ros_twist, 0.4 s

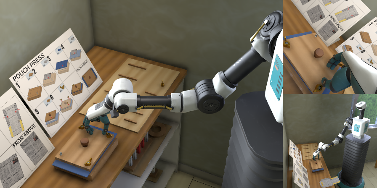R 618 -265 864, 0 1 -100, 99 -14 0, 33, tips 20 25 124, 24 73 125, 6 74 125, -10 40 66, -21 39 60. Base. Camera 510 905 2001, -4 -77 -63, -100 7 -1

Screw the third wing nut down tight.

twist: {linear: {x: -0.054, y: -0.002, z: 0.000}, angular: {x: 0.00, y: 0.00, z: 0.00}}
gripper: {position: 0.035}
thumb: {thumb_x: -0.010, thumb_y: -0.007, thumb_z: 0.002}
index: {index_x: 0.000, index_y: 0.000, index_z: 0.000}
middle: {middle_x: 0.000, middle_y: 0.000, middle_z: 0.000}
ring: {ring_x: 0.000, ring_y: 0.000, ring_z: 0.000}
little: {little_x: 0.000, little_y: 0.000, little_z: 0.000}
cmd_vel: {linear: {x: 0.000, y: 0.000}, angular: {z: 0.000}}
